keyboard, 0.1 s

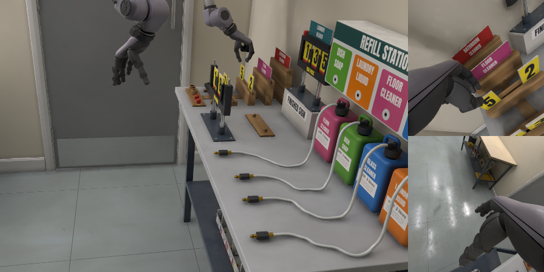R -194 428 1201, 16 97 -18, -84 23 49, 96, tips 15 -12 123, 26 105 124, 5 106 125, -16 106 122, -40 102 103. L 219 531 1884, 9 100 1, -99 9 -11, 17, tips 15 -31 124, 22 -63 126, 5 -63 126, -11 -40 66, -27 -38 59. Base. Camera 1453, 3 45 89, 100 -6 0

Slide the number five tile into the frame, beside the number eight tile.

L> w1
